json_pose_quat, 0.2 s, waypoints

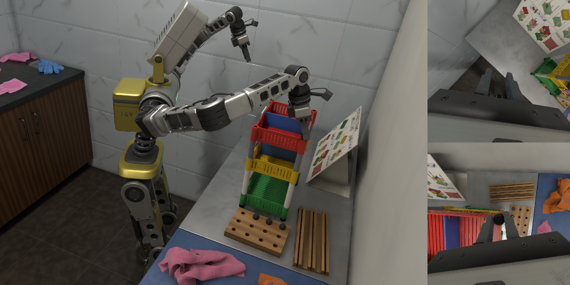R 569 -268 389, 34 -4 -94, -10 -100 1, 22. L 407 331 443, 41 8 -91, 18 -98 0, 30. Base. Camera 230 -1265 936, 3 85 -52, 100 1 9
{"right": {"position": [0.569, -0.268, 0.389], "rotation": [0.013, 0.983, -0.048, 0.175], "gripper": 0.022}, "left": {"position": [0.407, 0.331, 0.443], "rotation": [0.020, -0.973, -0.087, -0.214], "gripper": 0.030}, "base": [0.000, 0.000, 0.000]}

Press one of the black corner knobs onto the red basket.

{"right": {"position": [0.569, -0.268, 0.383], "rotation": [0.012, 0.983, -0.048, 0.175], "gripper": 0.012}}
